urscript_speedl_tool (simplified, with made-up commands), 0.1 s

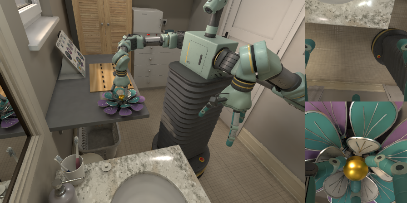R -140 573 840, 0 100 1, 99 0 12, 40, tips 0 -28 146, 24 12 146, -26 15 146. L 281 369 416, 0 100 0, -79 0 61, 142, tips 0 82 147, 71 -41 147, -71 -41 147. Base. Camera 645, 5 58 81, 100 -9 0

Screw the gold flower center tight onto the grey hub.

right: speedl(in_tool([0.000, 0.000, 0.000, 0.00, 0.00, 0.00]), a=5)
right: rq_move(211)
right: set_thumb([0.000, 0.074, -0.026])
right: set_index([-0.096, -0.050, -0.045])
right: set_middle([0.081, -0.045, -0.038])
left: speedl(in_tool([0.000, 0.000, 0.000, 0.00, 0.00, 0.00]), a=5)
left: rq_move(0)
left: set_thumb([0.000, 0.000, 0.000])
left: set_index([0.000, 0.000, 0.000])
left: set_middle([0.000, 0.000, 0.000])
set_base([0.000, 0.000, 0.00])
